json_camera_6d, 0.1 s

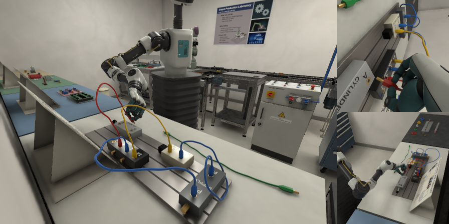R -167 33 666, -47 86 -20, 74 26 -62, 2, tips 18 34 106, 18 57 108, 7 46 62, -10 44 55, -22 43 50. Base. Camera 385, 0 -92 -38
{"arm": {"position": [-0.167, 0.033, 0.666], "rotation": [0.483, 0.437, 0.759, 0.741, 0.259, -0.620], "gripper": 0.002, "thumb": [0.018, 0.034, 0.106], "index": [0.018, 0.057, 0.108], "middle": [0.007, 0.046, 0.062], "ring": [-0.010, 0.044, 0.055], "little": [-0.022, 0.043, 0.050]}, "base": [0.000, 0.000, 0.000]}

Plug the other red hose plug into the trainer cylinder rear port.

{"arm": {"position": [-0.169, 0.034, 0.665], "rotation": [0.479, 0.440, 0.759, 0.741, 0.261, -0.619], "gripper": 0.001, "thumb": [0.020, 0.046, 0.100], "index": [0.021, 0.045, 0.101], "middle": [0.007, 0.045, 0.062], "ring": [-0.010, 0.044, 0.055], "little": [-0.022, 0.042, 0.050]}, "base": [0.000, 0.000, 0.000]}
